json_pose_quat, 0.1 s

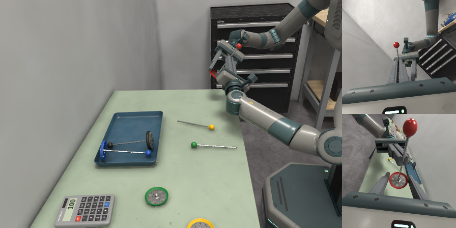R 552 20 124, 33 88 -34, 81 -9 58, 66. L 506 19 184, 11 -96 26, -76 -25 -60, 4. Camera 508 1147 609, 20 -83 -52, -98 -19 -7
{"right": {"position": [0.552, 0.020, 0.124], "rotation": [0.157, -0.487, -0.657, -0.553], "gripper": 0.066}, "left": {"position": [0.506, 0.019, 0.184], "rotation": [0.304, 0.298, -0.531, 0.733], "gripper": 0.004}}

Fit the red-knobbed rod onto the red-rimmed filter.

{"right": {"gripper": 0.056}, "left": {"position": [0.508, 0.019, 0.182], "rotation": [0.305, 0.297, -0.536, 0.729], "gripper": 0.000}}
